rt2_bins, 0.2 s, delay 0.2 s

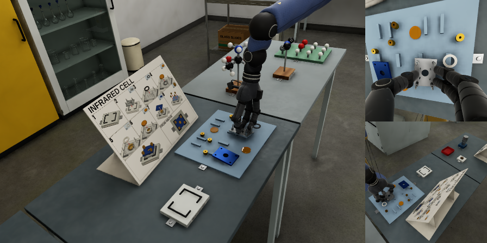R 784 -124 34, 5 22 -97, -19 -96 -23, 32, tips 0 -28 176, 15 27 178, -15 27 178. Camera 491 718 684, 46 -69 -57, -86 -49 -10

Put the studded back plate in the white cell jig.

0 127 128 136 128 128 128 226 128 129 128 128 127 128 128 126 128
